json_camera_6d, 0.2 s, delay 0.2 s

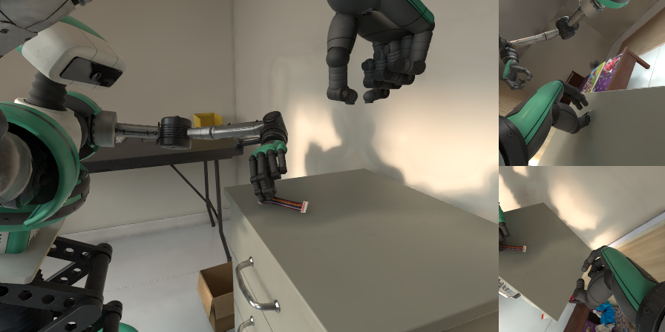R 126 -66 331, 1 95 30, 87 -15 47, 7, tips 17 31 106, 18 63 108, 7 43 74, -9 40 66, -21 39 60. L 39 62 609, 14 94 -31, 40 23 89, 17, tips 15 -31 124, 24 -63 126, 6 -63 125, -10 -41 65, -22 -39 59. Camera 263, -2 -95 -30
{"right": {"position": [0.126, -0.066, 0.331], "rotation": [-0.492, -0.260, 0.831, 0.870, -0.153, 0.468], "gripper": 0.007, "thumb": [0.017, 0.031, 0.106], "index": [0.018, 0.063, 0.108], "middle": [0.007, 0.043, 0.074], "ring": [-0.009, 0.040, 0.066], "little": [-0.021, 0.039, 0.060]}, "left": {"position": [0.039, 0.062, 0.609], "rotation": [-0.905, 0.248, 0.344, 0.400, 0.230, 0.887], "gripper": 0.017, "thumb": [0.015, -0.031, 0.124], "index": [0.024, -0.063, 0.126], "middle": [0.006, -0.063, 0.125], "ring": [-0.010, -0.041, 0.065], "little": [-0.022, -0.039, 0.059]}}

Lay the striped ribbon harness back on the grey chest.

{"right": {"position": [0.126, -0.066, 0.332], "rotation": [-0.493, -0.260, 0.831, 0.870, -0.153, 0.468], "gripper": 0.007, "thumb": [0.017, 0.031, 0.106], "index": [0.018, 0.063, 0.108], "middle": [0.007, 0.044, 0.074], "ring": [-0.010, 0.040, 0.065], "little": [-0.021, 0.039, 0.059]}, "left": {"position": [0.039, 0.056, 0.611], "rotation": [-0.905, 0.248, 0.345, 0.402, 0.231, 0.886], "gripper": 0.025, "thumb": [0.016, -0.025, 0.125], "index": [0.024, -0.066, 0.126], "middle": [0.006, -0.066, 0.125], "ring": [-0.010, -0.040, 0.066], "little": [-0.021, -0.039, 0.058]}}
